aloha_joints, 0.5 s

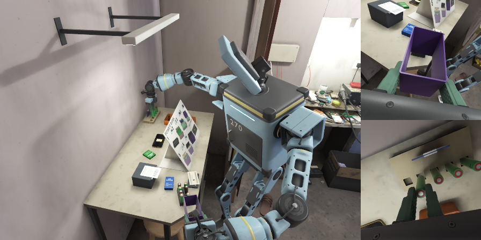R joints 110 85 -119 53 105 -71 16, 313 -772 100, 1 0 -100, -77 -64 0, 17. L joints 81 38 -73 56 -46 87 -100, 530 207 143, -27 -82 -50, -95 32 -1, 59. Torso joints 487. Base. Camera 833 641 973, -40 -73 -55, -87 49 -1
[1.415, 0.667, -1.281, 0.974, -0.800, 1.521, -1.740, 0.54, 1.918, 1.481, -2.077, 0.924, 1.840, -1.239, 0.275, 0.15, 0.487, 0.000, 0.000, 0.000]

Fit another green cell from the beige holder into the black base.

[1.415, 0.666, -1.281, 0.972, -0.800, 1.522, -1.741, 0.45, 2.099, 1.639, -1.861, 1.282, 1.559, -1.535, 0.405, 0.08, 0.487, 0.000, 0.000, 0.000]
